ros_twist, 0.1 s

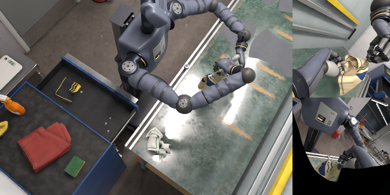R 459 31 367, -15 8 -98, -85 50 18, 4, tips 16 39 123, 21 58 125, 4 59 125, -12 59 122, -27 61 109. L 505 116 294, -40 -84 -38, -90 43 0, 0, tips 16 -45 121, 22 -58 125, 4 -56 124, -12 -53 122, -27 -55 109. Base. Camera 485 -710 1581, -21 32 -92, 86 52 -2

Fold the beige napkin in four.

right_twist: {linear: {x: 0.000, y: -0.052, z: -0.005}, angular: {x: -0.03, y: -0.03, z: -0.41}}
right_gripper: {position: 0.019}
right_thumb: {thumb_x: 0.000, thumb_y: 0.000, thumb_z: 0.000}
right_index: {index_x: 0.000, index_y: 0.000, index_z: 0.000}
right_middle: {middle_x: 0.000, middle_y: 0.000, middle_z: 0.000}
right_ring: {ring_x: 0.000, ring_y: 0.000, ring_z: 0.000}
right_little: {little_x: 0.000, little_y: 0.000, little_z: 0.000}
left_twist: {linear: {x: 0.008, y: 0.041, z: 0.072}, angular: {x: 0.53, y: -0.23, z: 0.23}}
left_gripper: {position: 0.000}
left_thumb: {thumb_x: 0.000, thumb_y: 0.000, thumb_z: 0.000}
left_index: {index_x: 0.000, index_y: 0.000, index_z: 0.000}
left_middle: {middle_x: 0.000, middle_y: 0.000, middle_z: 0.000}
left_ring: {ring_x: 0.000, ring_y: 0.000, ring_z: 0.000}
left_little: {little_x: 0.000, little_y: 0.000, little_z: 0.000}
cmd_vel: {linear: {x: 0.000, y: 0.000}, angular: {z: 0.00}}
